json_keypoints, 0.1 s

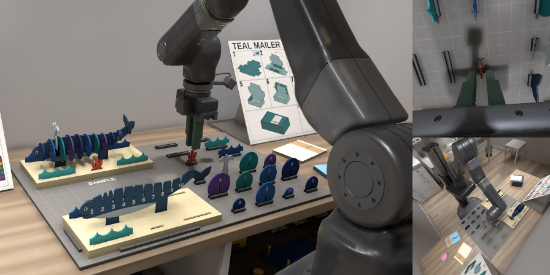R 620 -197 65, 0 0 -100, -99 16 0, 14. Base. Camera -161 562 487, 65 -67 -35, -69 -72 9
{"arm": {"points": [620.2, -196.6, 185.5, 636.8, -199.3, 65.4, 603.1, -193.9, 65.5]}, "base": [0.0, 0.0, 0.000]}

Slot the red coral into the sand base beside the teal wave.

{"arm": {"points": [620.0, -196.5, 178.7, 636.6, -199.3, 58.7, 602.9, -193.9, 58.8]}, "base": [0.0, 0.1, 0.000]}
